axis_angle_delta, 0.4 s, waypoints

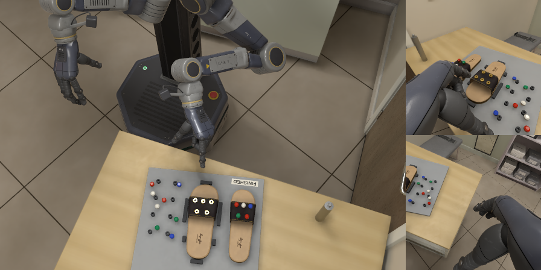R 436 38 287, -11 32 -94, 99 10 -8, 96, tips 15 -12 123, 21 106 124, 4 106 125, -13 107 122, -28 104 102. L 461 349 154, 57 -11 -82, -33 -94 -10, 72, tips 15 12 123, 15 -106 124, 6 -43 74, -10 -40 66, -22 -39 60. Camera 896 626 1382, -37 -19 -91, -42 91 -2

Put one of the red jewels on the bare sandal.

right position: 0.0 0.0 0.0; rotation: 0.82 -0.57 -0.01 0.1
left position: -0.6 -2.6 -2.9; rotation: -0.98 0.12 0.16 6.4; gripper: 7.2; thumb: 0.0 0.0 0.0; index: 0.0 0.0 0.0; middle: 0.0 0.0 0.0; ring: 0.0 0.0 0.0; little: 0.0 0.0 0.1
